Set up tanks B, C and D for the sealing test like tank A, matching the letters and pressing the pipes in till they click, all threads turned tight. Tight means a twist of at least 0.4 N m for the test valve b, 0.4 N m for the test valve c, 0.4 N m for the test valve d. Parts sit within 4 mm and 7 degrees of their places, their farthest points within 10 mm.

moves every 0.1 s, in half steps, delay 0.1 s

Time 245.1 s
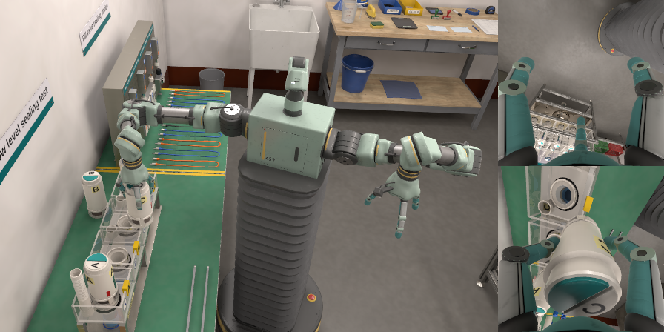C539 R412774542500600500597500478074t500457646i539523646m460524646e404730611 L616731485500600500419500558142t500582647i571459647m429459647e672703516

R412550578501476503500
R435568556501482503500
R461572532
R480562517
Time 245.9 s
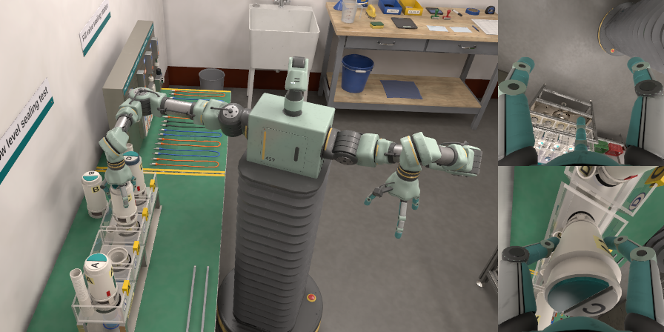C539 R394790557500600500600500493074t500457646i538523646m460524646e408728626 L616731484500600500419500558142t500582647i571459647m429459647e671703516

hold
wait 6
R504498500
hold
hold
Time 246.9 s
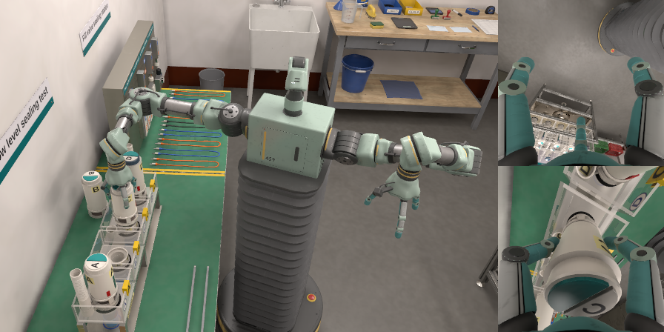C539 R395791557500600500600500493074t500457646i538523646m460524646e408728627 L616731485500600500419500558142t500582647i571459647m429459647e671703516

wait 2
R502504501500498500500
R500512500501498498500
R500520500
R500524500
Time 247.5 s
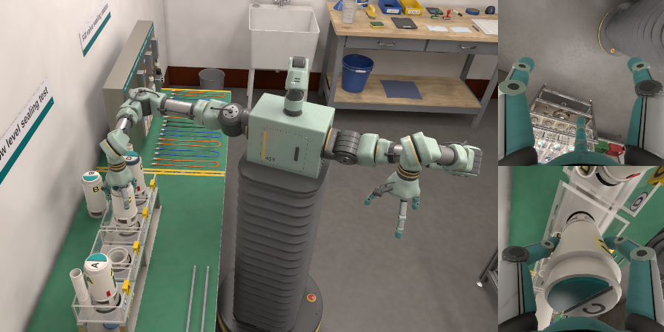C539 R395792557500600500600500494074t500457646i538523646m460524646e407728626 L616731485500600500419500558142t500582647i571459647m429459647e671703516

R500524500
R502524501
R502522501
R503518504500502500500
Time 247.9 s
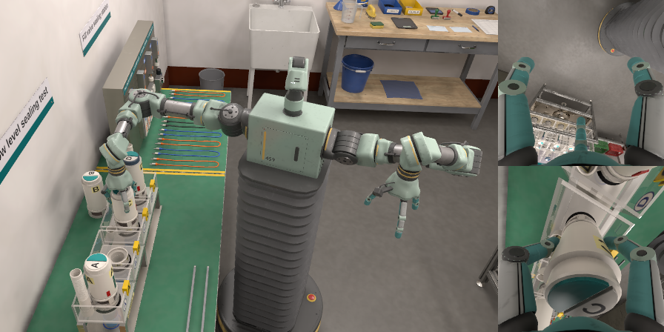C539 R395796557501600500600499494074t500457646i538523646m460524646e407729625 L616731484500600500419500558142t500582647i571459647m429459647e671703516

R501512503498516499500
R504506502498530499500m553471468
R504504502500544500500
R504504502500550500500
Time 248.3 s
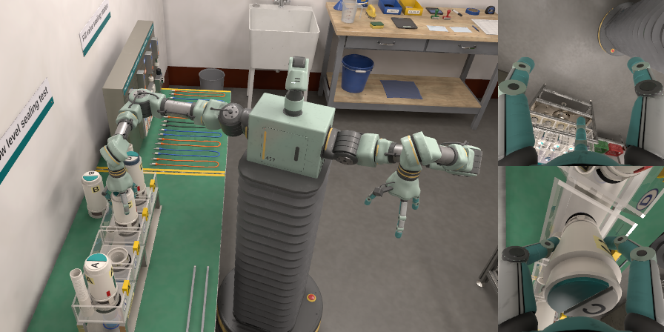C539 R394798557501600500599499488074t500457646i539523646m460524646e407729625 L617731485500600500419500558142t500582647i571459647m429459647e671703516

R504504502500552500500
R504504502500554500500
R504504502500554500500
R504504502500554500500
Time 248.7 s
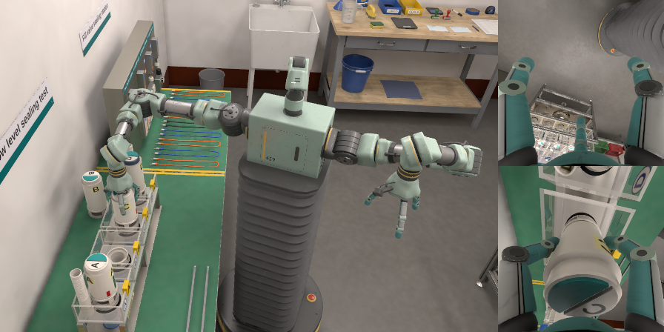C539 R394798557500600500593500463074t500457646i539523646m460524646e407729625 L616731485500600500419500558142t500582647i571459647m429459647e671703515

R504504502500554500500
R504504502500554500500
R504504502500554500500
R504502502500552500500
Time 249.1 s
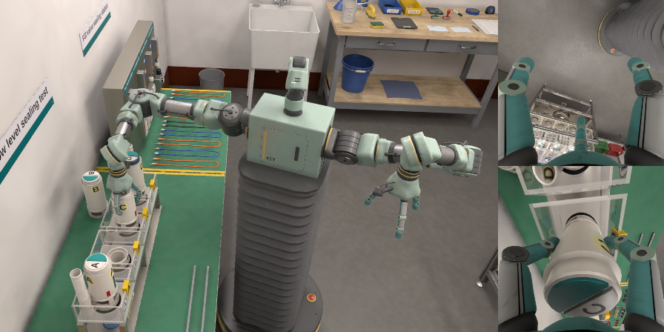C539 R395798557500600500579500439074t500457646i539523646m460524646e407729626 L616731485500600500419500558142t500582647i571459647m429459647e671703515

R504502502500552500500
R504502502500554500500
R504502502500554500500t500540484i447472467m552470468
R504502502500554500500
